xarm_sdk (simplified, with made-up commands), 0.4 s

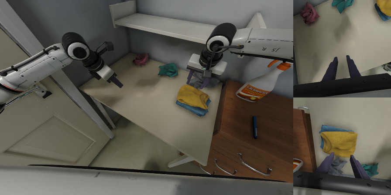R 543 -236 944, 26 -15 -95, 48 87 0, 61. L 534 182 936, 36 -20 -91, -65 -75 -9, 33. Base. Head 3 52. Camera 146 4 1309, 62 3 -78, 5 -100 0
right.set_servo_cartesian([543.0, -236.4, 944.0, 180.0, 17.6, 151.0])
right.set_gripper_position(408)
left.set_servo_cartesian([534.0, 182.3, 936.1, -174.4, -23.6, -43.1])
left.set_gripper_position(222)
base.move(0.0, 0.0, 0.0)
head.move(3.0, 51.5)

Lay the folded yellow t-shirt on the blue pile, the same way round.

right.set_servo_cartesian([559.6, -233.0, 942.9, 179.8, 20.4, 151.0])
right.set_gripper_position(368)
left.set_servo_cartesian([532.9, 114.6, 942.0, -174.7, -28.2, -40.1])
base.move(-0.2, 0.0, 0.0)
head.move(3.1, 51.4)
